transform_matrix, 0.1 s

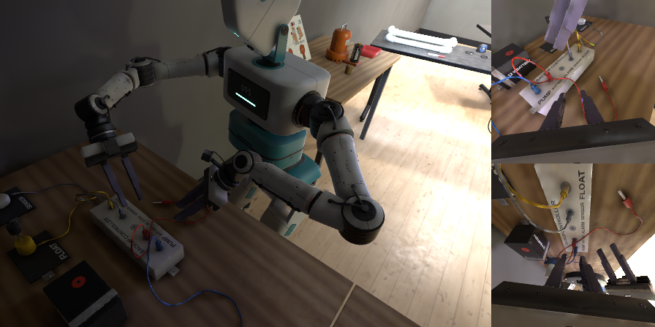R 561 59 162, -1 70 -71, -100 -1 1, 32. L 449 105 87, 59 -39 -71, -55 -84 0, 38. Base. Camera 701 661 762, -51 -58 -63, -79 61 7
right matrix: 0.003 -1.000 -0.012 0.561 -0.711 -0.011 0.703 0.059 -0.703 0.006 -0.711 0.162; gripper: 0.032
left matrix: 0.592 -0.550 0.589 0.449 -0.386 -0.835 -0.392 0.105 0.707 0.005 -0.707 0.087; gripper: 0.038
base: 0.000 0.000 0.000

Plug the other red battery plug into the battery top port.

right matrix: 0.003 -1.000 -0.017 0.567 -0.713 -0.014 0.701 0.029 -0.701 0.010 -0.713 0.193
left matrix: 0.578 -0.579 0.575 0.443 -0.407 -0.815 -0.412 0.058 0.707 0.005 -0.707 0.095
